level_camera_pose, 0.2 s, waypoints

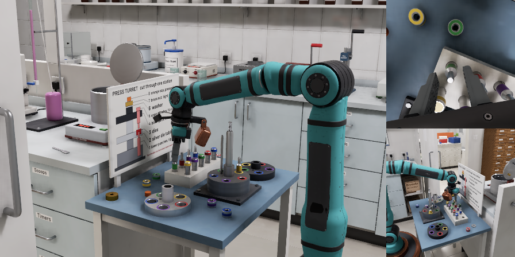R -62 543 1647, -14 99 -1, -7 0 100, 37. Camera 1442, 0 26 97, 100 -1 0
R484636662486599499493500600037

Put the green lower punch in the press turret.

R485643662487599500493499600037
